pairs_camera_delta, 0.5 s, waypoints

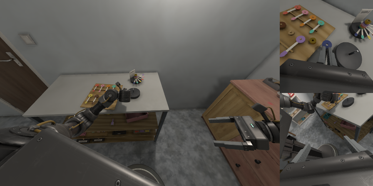R 307 156 383, -79 22 57, 43 -45 78, 110. L -149 4 778, -27 -7 96, 94 -25 25, 8. Camera 630, 0 -70 -72

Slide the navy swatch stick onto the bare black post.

R: position x=+0 y=+0 z=+0 rotation rx=+0.0 ry=+0.1 rz=+0.0 | L: position x=+69 y=-43 z=-13 rotation rx=-0.1 ry=+12.8 rz=+13.2 grip=-2
